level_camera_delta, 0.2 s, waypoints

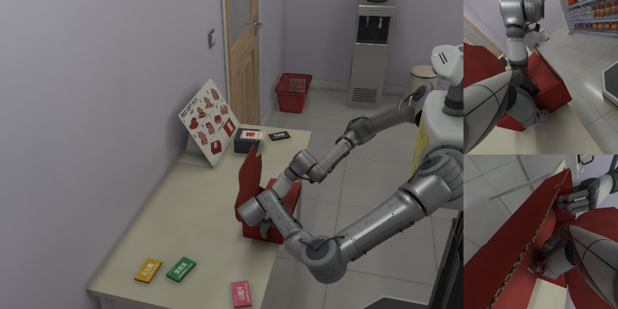R 98 1193 1447, -48 78 40, -49 14 -86, 0, tips 17 40 134, 21 54 134, 7 52 134, -11 48 129. L 74 1179 1242, 2 100 4, -33 5 -94, 12, tips 17 -38 133, 24 -65 134, 7 -66 134, -11 -65 130. Base. Camera 2064, -3 55 83, 100 5 0

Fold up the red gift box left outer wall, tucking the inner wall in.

R502510501500500498500t504535483i500485493m498494497r500499500 L499499501502499500488t499470487i498516494m499507497r500504499 B500500500
